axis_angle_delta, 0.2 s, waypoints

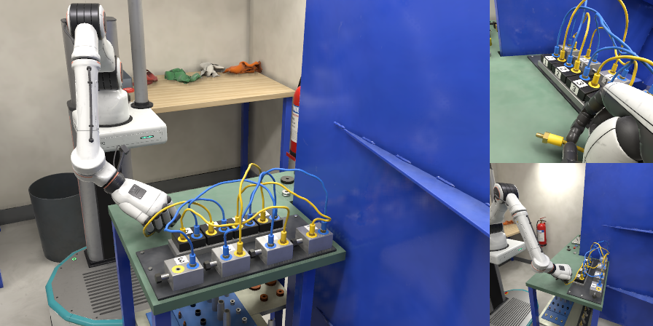R 613 37 22, -19 36 -92, 80 60 7, 0, tips 26 55 155, 27 74 158, 9 63 89, -14 59 79, -31 60 72. Base. Camera 1834 -302 787, -82 40 -41, 43 90 2

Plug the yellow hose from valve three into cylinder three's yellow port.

position: 0.1 -1.3 3.9; rotation: -0.06 -0.83 0.55 9.0; gripper: 0.0; thumb: 0.1 1.3 -0.7; index: 0.3 -1.4 -0.9; middle: 0.0 0.2 -0.1; ring: 0.0 0.1 -0.1; little: 0.0 0.0 -0.2
base: 0.0 0.0 0.0
